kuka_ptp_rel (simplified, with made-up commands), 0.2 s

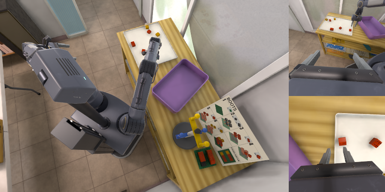R joints -26 72 -16 47 -4 69 49, 617 5 81, -1 0 -100, 46 89 -1, 40. L joints 70 -16 -16 115 42 85 56, 218 425 316, 71 -34 -62, -43 -90 0, 110. Torso joints 521. Base. Camera -43 -319 1156, 31 18 -94, 55 -83 2

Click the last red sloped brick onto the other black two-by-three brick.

R: PTP_REL {A1 -0.09, A2 4.08, A3 0.42, A4 -5.42, A5 -0.14, A6 1.84, A7 -0.37}
